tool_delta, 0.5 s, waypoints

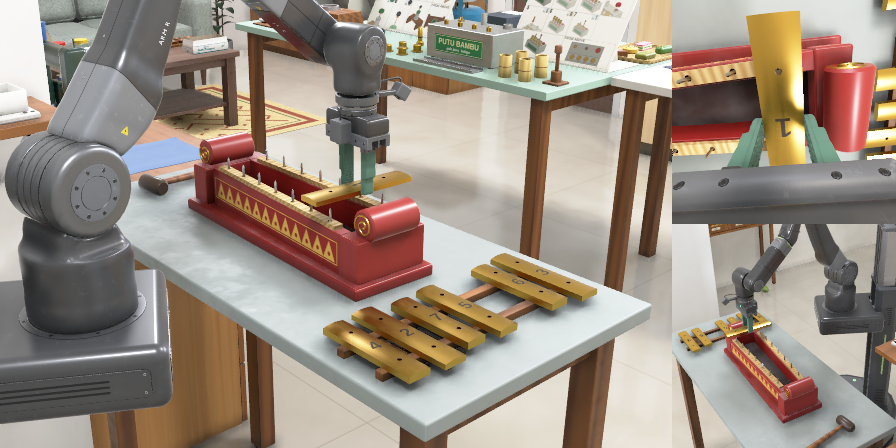R 32 504 1432, 0 100 0, 60 0 -80, 42. Base. Camera 1441, 0 37 93, 100 1 0

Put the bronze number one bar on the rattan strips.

R498499508500500500490 B500500500
